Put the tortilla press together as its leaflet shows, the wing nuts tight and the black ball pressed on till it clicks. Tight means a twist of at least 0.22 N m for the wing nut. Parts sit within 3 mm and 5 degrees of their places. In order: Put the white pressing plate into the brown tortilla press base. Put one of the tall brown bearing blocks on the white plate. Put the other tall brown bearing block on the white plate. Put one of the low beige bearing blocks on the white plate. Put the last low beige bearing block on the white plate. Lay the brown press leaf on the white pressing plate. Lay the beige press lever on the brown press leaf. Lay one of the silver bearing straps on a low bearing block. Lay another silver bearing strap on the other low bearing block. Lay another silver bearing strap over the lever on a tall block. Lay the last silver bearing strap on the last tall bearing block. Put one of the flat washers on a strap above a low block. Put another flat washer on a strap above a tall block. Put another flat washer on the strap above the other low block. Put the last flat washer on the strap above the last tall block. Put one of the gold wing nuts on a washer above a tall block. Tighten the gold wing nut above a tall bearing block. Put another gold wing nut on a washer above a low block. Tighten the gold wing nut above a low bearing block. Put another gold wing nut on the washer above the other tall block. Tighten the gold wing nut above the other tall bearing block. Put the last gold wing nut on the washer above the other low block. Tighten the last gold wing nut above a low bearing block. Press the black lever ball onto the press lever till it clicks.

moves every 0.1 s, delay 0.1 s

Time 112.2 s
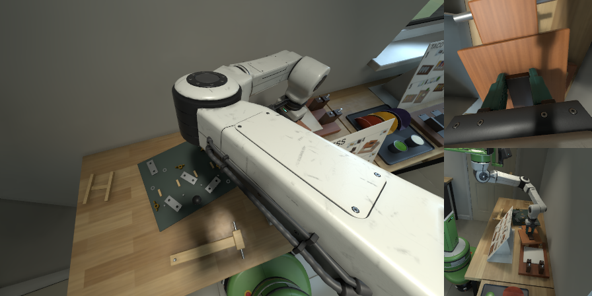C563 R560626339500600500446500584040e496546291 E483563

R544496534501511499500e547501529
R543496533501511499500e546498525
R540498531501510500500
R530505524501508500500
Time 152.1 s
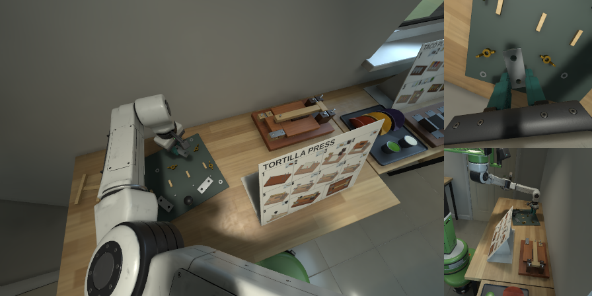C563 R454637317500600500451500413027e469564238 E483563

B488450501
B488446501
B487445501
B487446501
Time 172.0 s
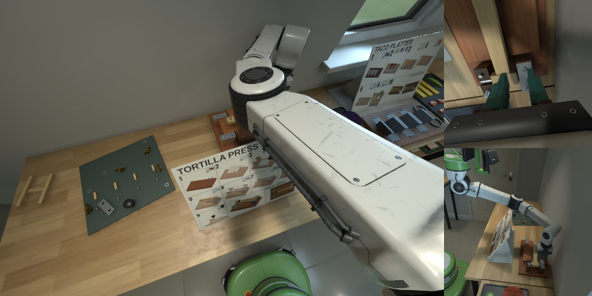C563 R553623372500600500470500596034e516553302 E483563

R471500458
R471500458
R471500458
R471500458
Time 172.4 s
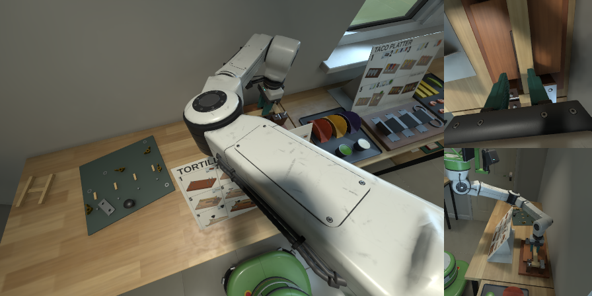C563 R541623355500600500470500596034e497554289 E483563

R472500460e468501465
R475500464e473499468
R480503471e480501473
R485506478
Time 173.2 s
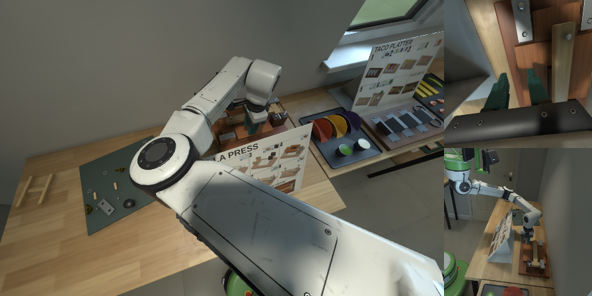C563 R527627335500600499470501596034e480557268 E483563

hold
hold
B501503500
B503512500
B506525500
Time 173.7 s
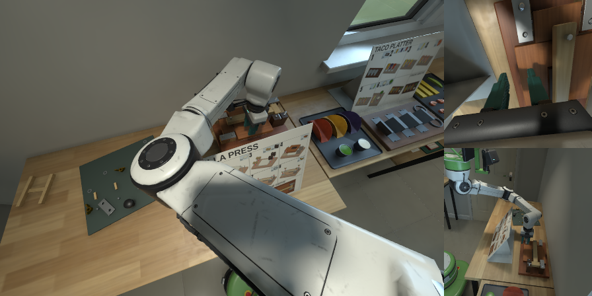C563 R527627335500600499470501596034e480557268 E483563

B509536500
R499500500 B512546499
B513553499
B514558500
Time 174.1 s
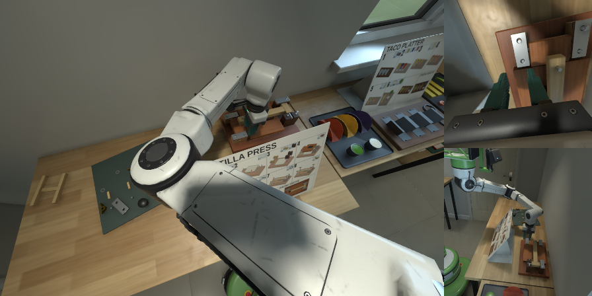C563 R527627335500600499470501596034e480557268 E483563

B515559500
B515557499
B513552499
B511544500
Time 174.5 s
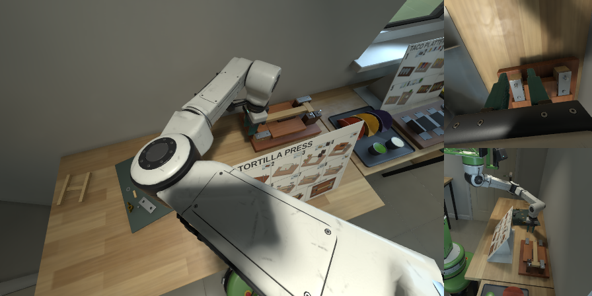C563 R527627335500600499470501596034e480557268 E483563

B509534500
B506522500
hold
hold
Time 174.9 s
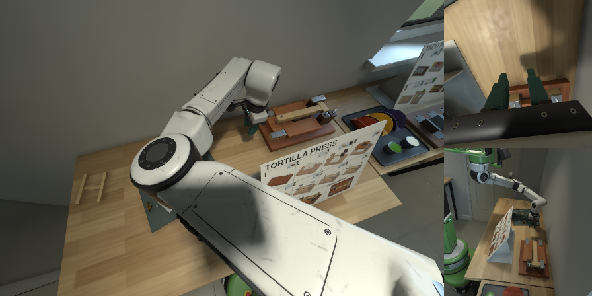C563 R527627335500600499470501596034e481557268 E483563

hold
hold
R493500493500498500506
R485501486500496500500
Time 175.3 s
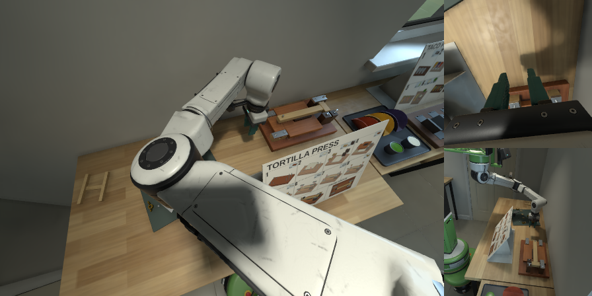C563 R527627335500600499470501596034e480557268 E483563

R474503477500493500500
R467504470500490500500
R462504465500488500500e481501454
R460505463500487500500e483500452
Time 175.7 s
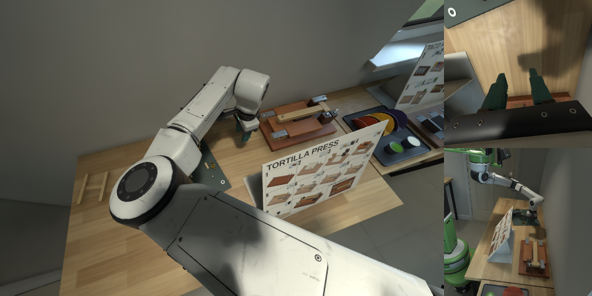C563 R517628326500600499461501592040e474559257 E483563

R458505463500484500500e486501450
R458505463500480500500e489502449
R458504463500475500500e493502449
R458505463499471500500
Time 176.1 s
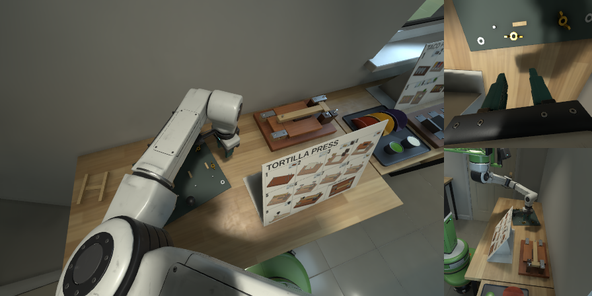C563 R500630311500600500441500580040e468559235 E483563

R458505464499465500500
R458505465500460500500
R459504466500458500500
R461504468500458500500e508507464
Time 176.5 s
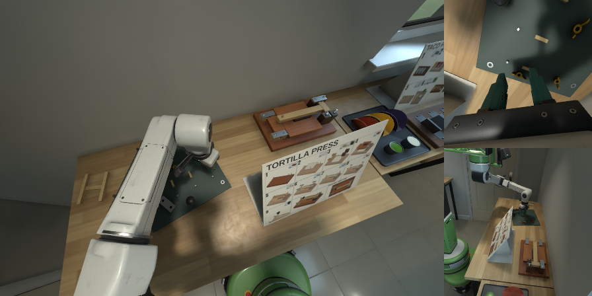C563 R482632296501600500409501542040e469562215 E483563

R462504469500457501500e508505468
R463504469499457501500
R463504469499457500500
R462504469500457500500
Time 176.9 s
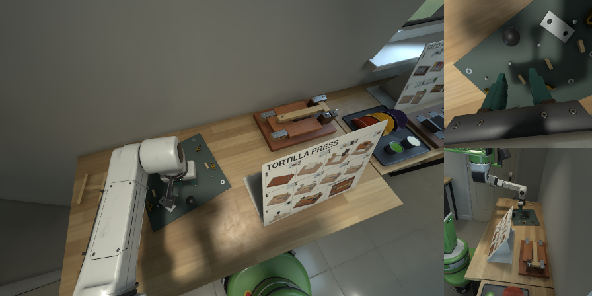C563 R466634282500600500402500481040e472565200 E483563

R464505470500458501500
R467505472500461501500e509506484
R475512479500471500500e507506491
R484518487500482500500
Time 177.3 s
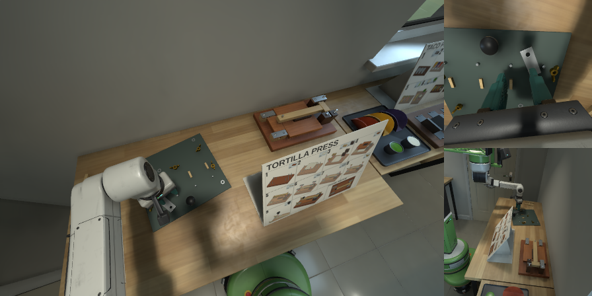C563 R451636270500600500431500428040e477569191 E483563

R493519494500492500500
R498514498
R500508500
hold
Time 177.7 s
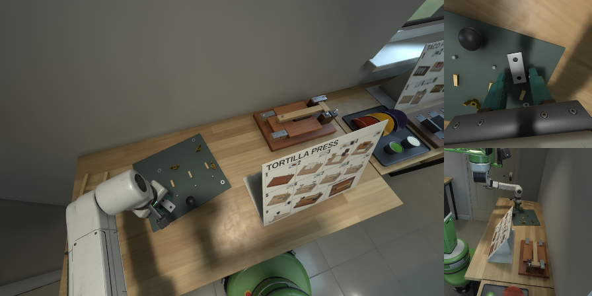C563 R446643266500600500444501417040e479572191 E483563

hold
hold
R500505500
R501511500
R501515500
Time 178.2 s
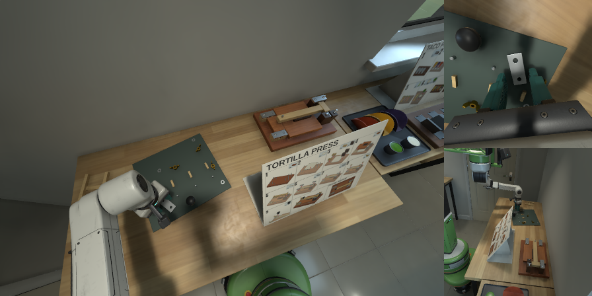C563 R446645266500600500444500417040e480573191 E483563

R501515500
R500513501
R500509500499500501500
R500504500
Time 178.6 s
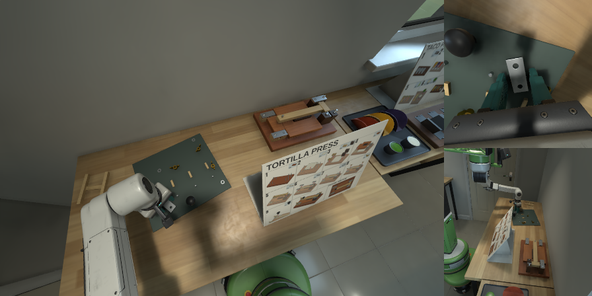C563 R447651266500600500443500418040e481576193 E483563

R501501500500500500500
hold
R500500500500500500483
hold
hold
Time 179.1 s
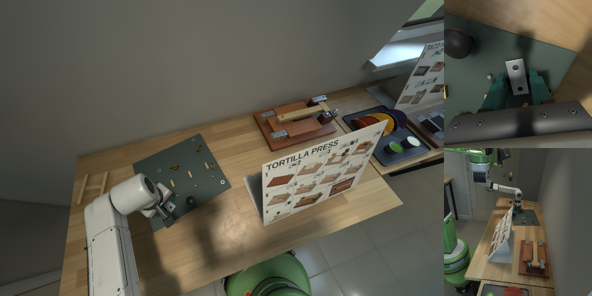C563 R447652266500600500443500418040e481576193 E483563

hold
hold
hold
hold
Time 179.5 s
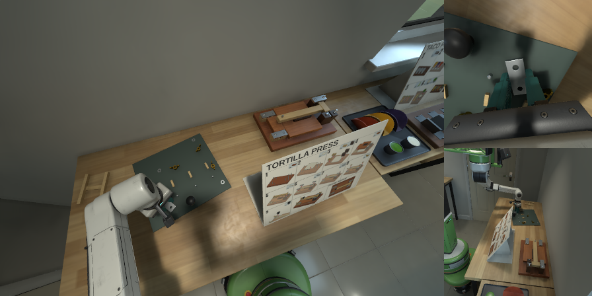C563 R446652266500600500443499418027e481576193 E483563

R500499500500500500495
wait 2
R500490500
R501479500500501500500
R507468503500505500500e492484494
R516464509500511500490
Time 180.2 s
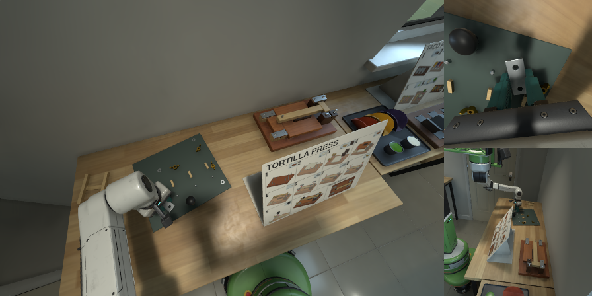C563 R447647266500600500442499418027e480575192 E483563

R531473516500522500500
R544485523500531499500
R550493526500536499500e491494514
R550494527500536500500
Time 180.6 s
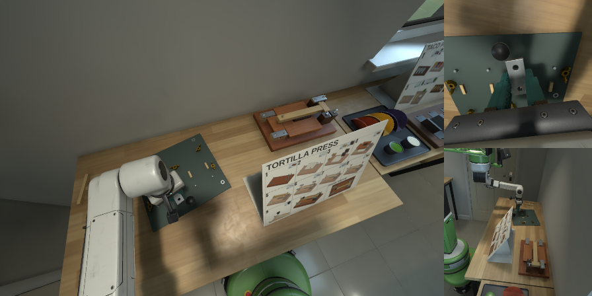C563 R461637274500600500418500443027e477569192 E483563

R550495527500536500500
R551495527500536499500
R551495526500536499500
R550494526500536500500e491494537
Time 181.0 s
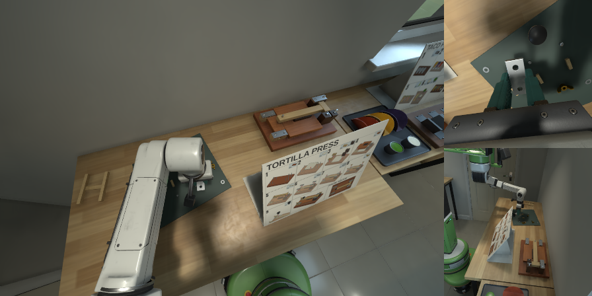C563 R482634285500600500400500493027e473567202 E483563

R550494527500536500500e491492542
R550494527500536499500
R550495526500536499500
R550495526500536500500
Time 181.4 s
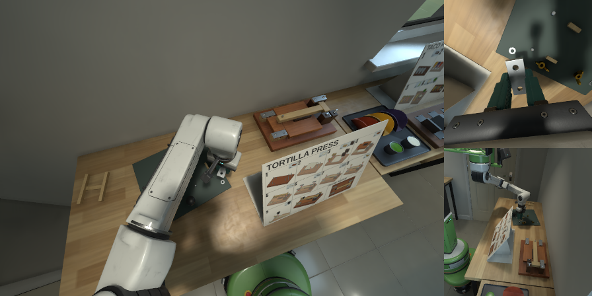C563 R504632297500600500411500545027e470565219 E483563

R550494527500534500500
R550494527500532500500
R550494526500528500500
R550494526501524499500e517497554
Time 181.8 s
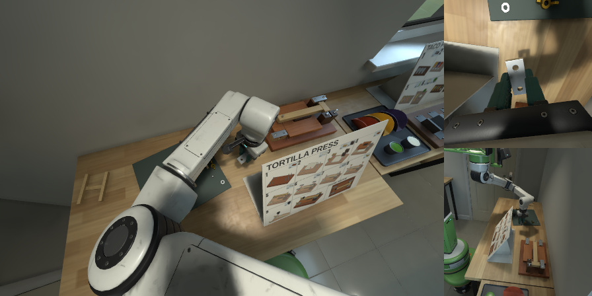C563 R525630308499600499442500582027e472564242 E483563

R550494527501519499500e521497553
R550495527500515500500
R551495526500511500500
R550494526501507500500
